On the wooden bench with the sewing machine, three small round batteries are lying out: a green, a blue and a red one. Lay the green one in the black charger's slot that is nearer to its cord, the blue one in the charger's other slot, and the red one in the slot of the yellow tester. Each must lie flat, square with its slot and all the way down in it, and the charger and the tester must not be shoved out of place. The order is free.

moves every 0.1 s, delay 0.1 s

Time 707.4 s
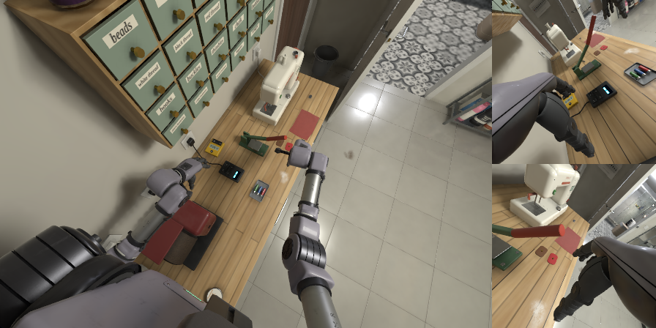C569 R558698338500600500549500587096t515488623i526605624m505606625r484606622l460602603e538633236 L449688309500600500451500413096t515512623i526395624m505394625r484394622l460398603e397641217

hold
R511497498500503499500
R528491494501506498500
R540487491502509496500
R542486490502510496500
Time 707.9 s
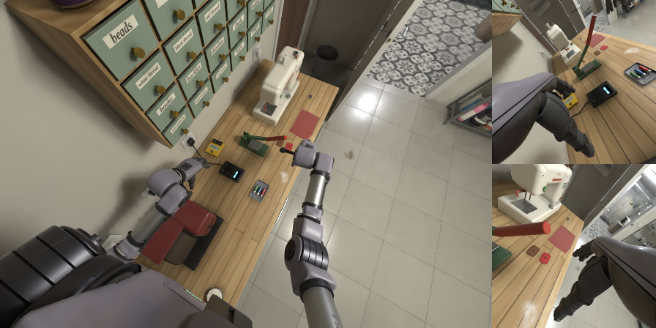C569 R568694336503600501556497583096t515488623i526605624m505606625r484606622l460602603e541635234 L449688309500600500451500413096t515512623i526395624m505394625r484394622l460398603e397641217

R540486489502510496500
R539487486502509496500
R537491480500508496500
R535495474499508496500
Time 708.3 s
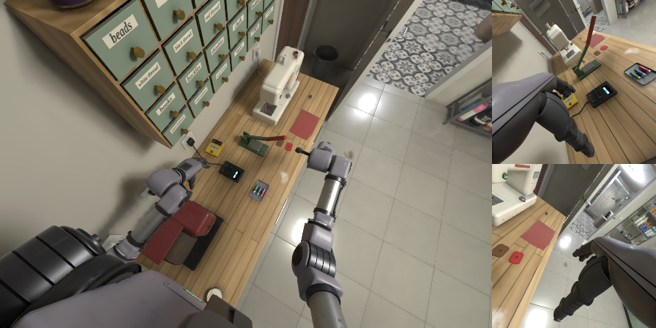C569 R585689330509600503566492574096t515488623i526605624m505606625r484606622l460602603e546637229 L449688309500600500451500413096t515512623i526395624m505394625r484394622l460398603e397641217

R533498470498508496500
R532498468498507495500
R531496468498507495500
R530494467498507495500
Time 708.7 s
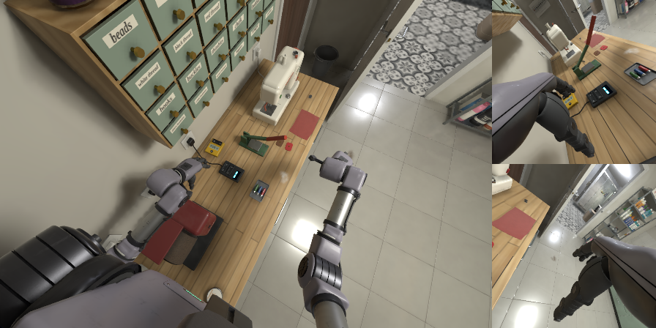C569 R599688316516599499574489567096t515488623i526605624m505606625r484606622l460602603e550642221 L449688309500600500451500413096t515512623i526395624m505394625r484394622l460398603e397641217

R521495476499505496500
R509498489
hold
hold
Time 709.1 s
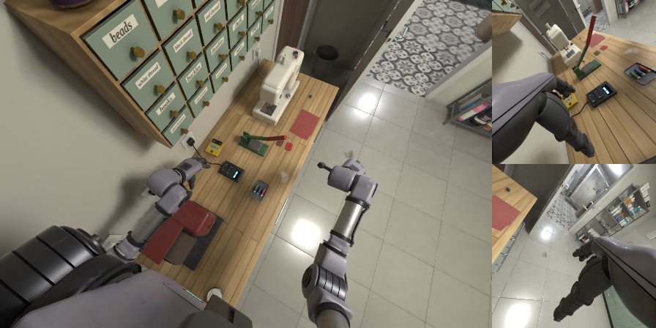C569 R605686310519598498576487563096t515488623i526605624m505606625r484606622l460602603e552644216 L449688309500600500451500413096t515512623i526395624m505394625r484394622l460398603e397641217

hold
B501499501
B505495505
B509490509
B514485514
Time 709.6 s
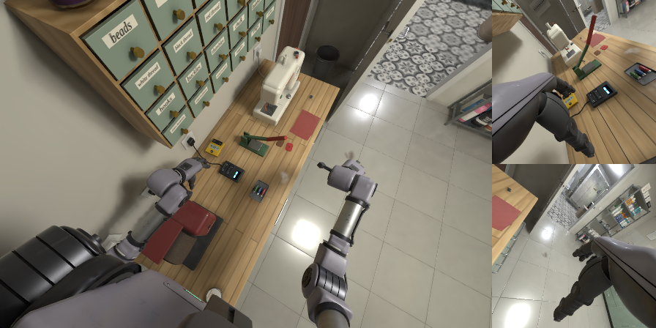C569 R603689312519598498575487565096t515488623i526605624m505606625r484606622l460602603e552646217 L447691308500600500452500412096t515512623i526395624m505394625r484394622l460398603e397643215

B519480518
B524476523
B529471527
B532468531
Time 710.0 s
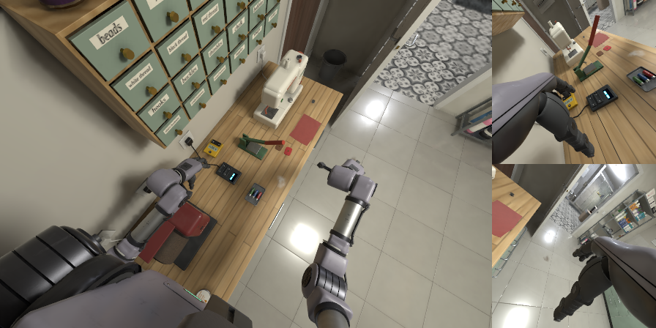C569 R606685315519598498575487565096t515488623i526605624m505606625r484606622l460602603e555642220 L451687311500600500452500412096t515512623i526395624m505394625r484394622l460398603e401639218

B536464534
B540460538
B543457541
B546455544
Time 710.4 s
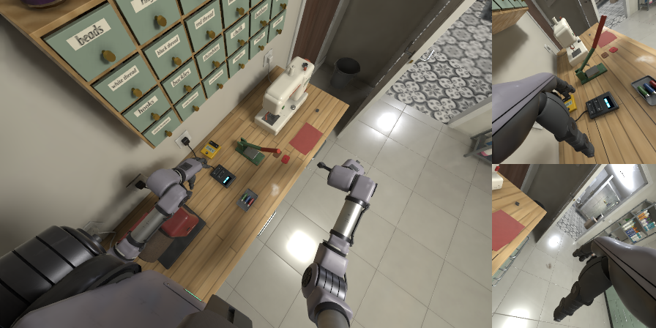C569 R608686318519598498574487567096t515488623i526605624m505606625r484606622l460602603e559643222 L452688310500600500454500411096t515512623i526395624m505394625r484394622l460398603e404640217

B548453546
B551450548
B551450548
B553449550
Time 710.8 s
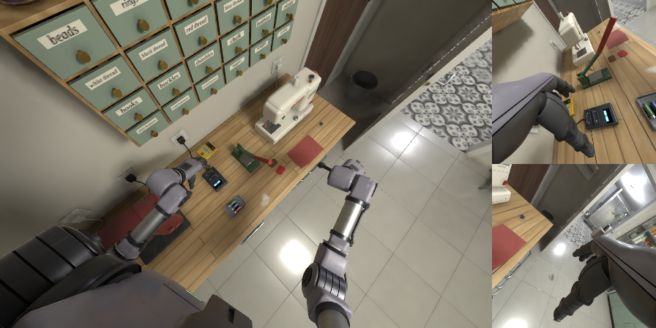C569 R602684313519598498574487566096t515488623i526605624m505606625r484606622l460602603e553641218 L447686307500600500454500411096t515512623i526395624m505394625r484394622l460398603e398638213

B553448550
B552449549
B552449549
B551450548
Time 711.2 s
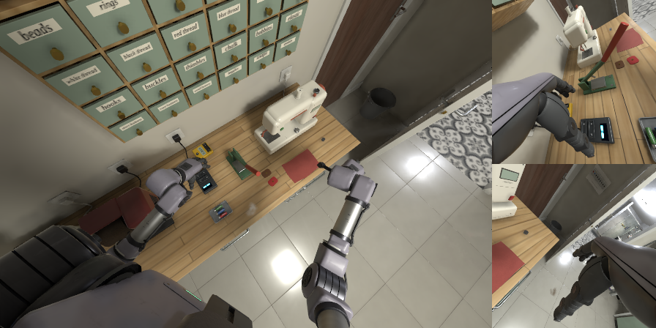C569 R605683319519598498574487566096t515488623i526605624m505606625r484606622l460602603e556640224 L450685312500600500454500411096t515512623i526395624m505394625r484394622l460398603e401637219

B550451547
B549453546
B545456543
B542459540
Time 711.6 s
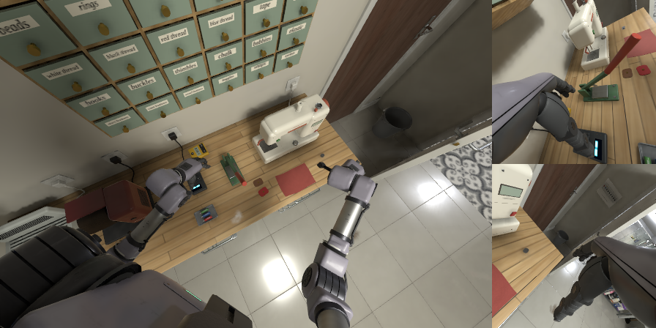C568 R605682318519598498574487566096t515488623i526605624m505606625r484606622l460602603e555640222 L450685312500600500454500411096t515512623i526395624m505394625r484394622l460398603e400637218

B540460538
B536464534
B531468530
B528472527
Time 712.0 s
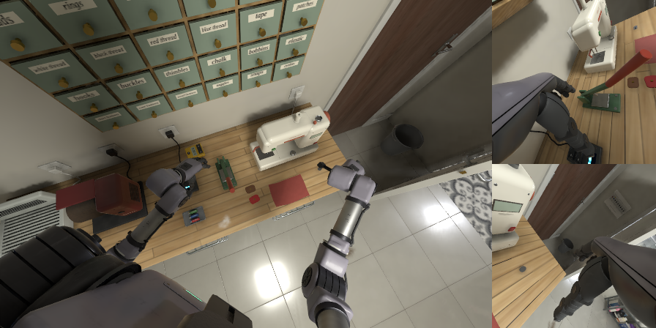C569 R606685316519598498575487565096t515488623i526605624m505606625r484606622l460602603e555642221 L450687311500600500453500412096t515512623i526395624m505394625r484394622l460398603e401639218

B523476523
B519481518
B514485514
B509490509
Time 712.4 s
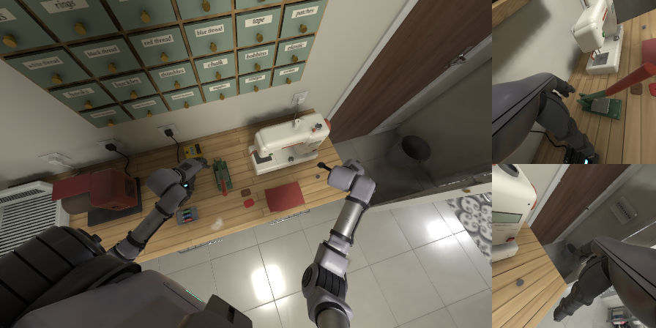C569 R605684316519598498575487565096t515488623i526605624m505606625r484606622l460602603e554642221 L450686312500600500452500412096t515512623i526395624m505394625r484394622l460398603e399639220

B504495504
hold
hold
hold
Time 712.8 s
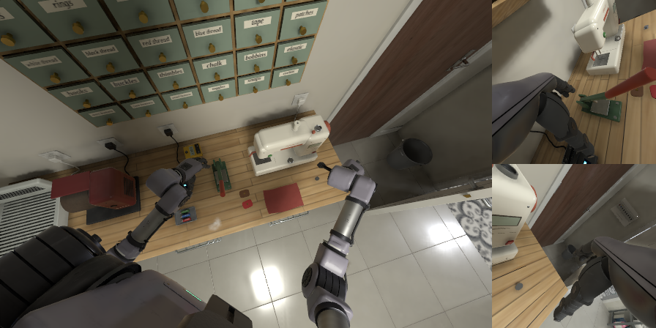C569 R604690311519598498576487564096t515488623i526605624m505606625r484606622l460602603e552647217 L448692309500600500451500413096t515512623i526395624m505394625r484394622l460398603e397644217

Lm500503500
Lm500520498r501513501l501503502
Lm500547483r503539494l505524506
Li500501500m500556459r505561468l512555493
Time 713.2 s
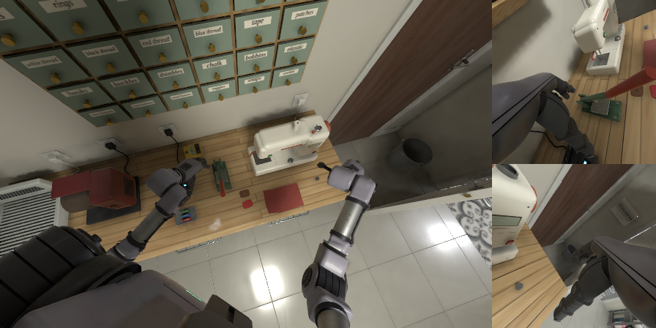C569 R604690311519598498576487564096t515488623i526605624m505606625r484606622l460602603e552647217 L448692309500600500451500413091t515512623i526395624m505417622r485410622l462405606e397644217

Lm500540454r504552451l512560464
Lm500516466r501526452l507538452
Lm500503486l501510465
Lr500499490l500500488
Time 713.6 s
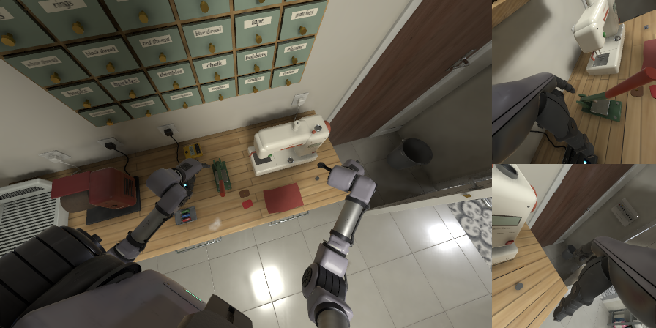C569 R604690311519598498576487564096t515488623i526605624m505606625r484606622l460602603e552647217 L448692309500600500451500413071t515512623i526396624m505456575r489460569l473463564e397644217

Lt500499500i500502501l500499496
L498505498t500496501i499508501r500500499
L496511494t500493501i499512501
L491519487500498500500t500491501i499513500l500500499
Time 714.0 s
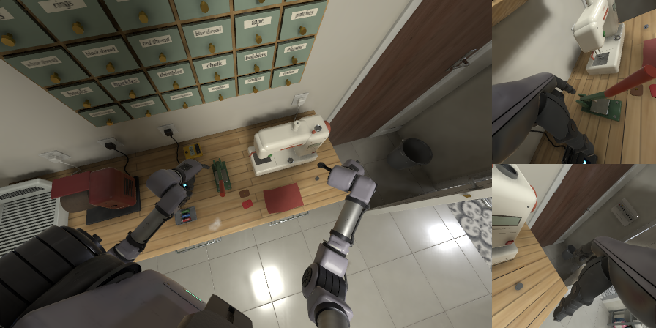C569 R604690311519598498576487564096t515488623i526605624m505606625r484606622l460602603e552647217 L448694308500600500451500413064t515508624i525404626m505456575r489460566l473462560e397644216

L485525480500494500500t500490501i499510500
L480529473500488500500t500489500i500505500
L477530469501481500500t500489500i500505500
L479528469501475500500t500499500i500502500
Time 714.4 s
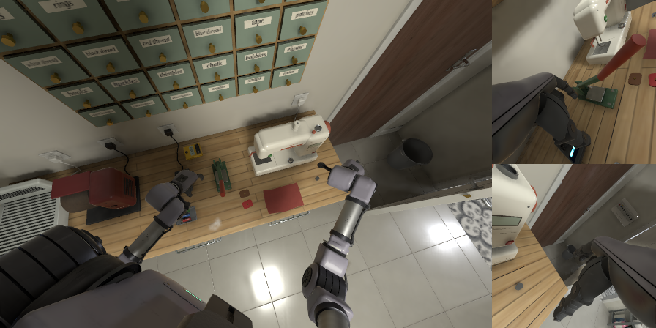C569 R604690311519598498576487564096t515488623i526605624m505606625r484606622l460602603e552647217 L440706298500600500467500406046t515495624i524413626m505456575r489460566l473462560e398640203

L481524473501471500500t500492500i499512499m500500498r500500499l500500499
L484520477500469500500t500499500i500502500m500500499r500500501l500500499
L485518479500468501500t500497500r500500501l500500501
L487517481501466501500t500499500r500500501l500500501
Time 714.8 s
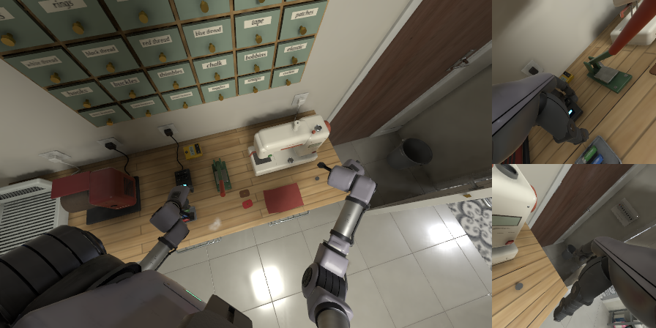C569 R604690311519598498576487564096t515488623i526605624m505606625r484606622l460602603e552647217 L432715287500600500511500401039t515492625i524418626m505456574r489460566l473462559e407638192

L489516483501465501500
L490514485500465500500
L491513486500465500500
L491513486500463500500
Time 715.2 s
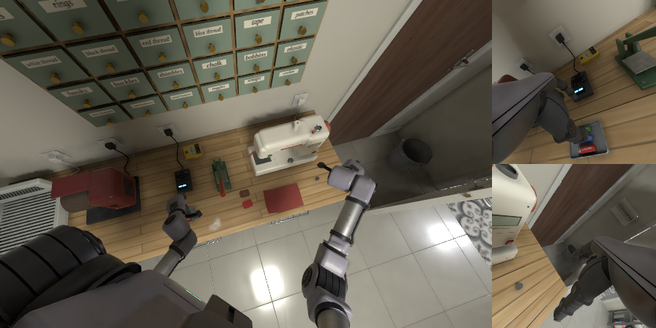C569 R604690311519598498576487564096t515488623i526605624m505606625r484606622l460602603e552647217 L427721280500600501559501419039t515490625i524417626m505456574r489460567l473462560e417640190

L493513488500463500500
L494512490500464501500
L494512490500464501500
L494512491499464500500
